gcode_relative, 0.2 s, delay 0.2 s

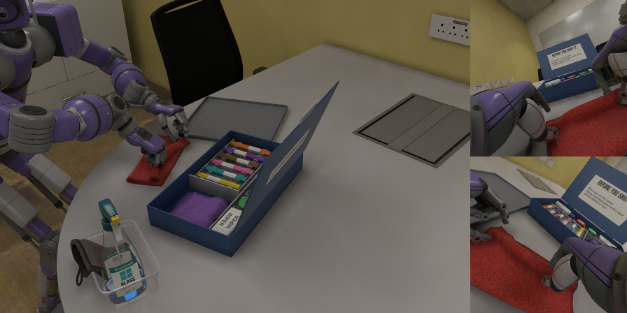R 494 19 23, -4 7 -100, 99 9 -4, 0, tips 16 38 123, 17 56 125, 7 45 63, -10 43 55. L 504 170 32, 48 -32 -82, -87 -2 -50, 22, tips 15 -21 125, 15 -72 126, 6 -43 74, -10 -40 66. Base. Camera 1138 -1020 847, -29 78 -56, 95 32 -4

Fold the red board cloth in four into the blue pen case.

T1 G91 G1 X-3.7 Y0.3 Z11.6 A0.5 B-5.6 C0.0 S0.0
T2 G91 G1 X0.0 Y0.0 Z0.0 A0.0 B0.0 C0.0 S24.3
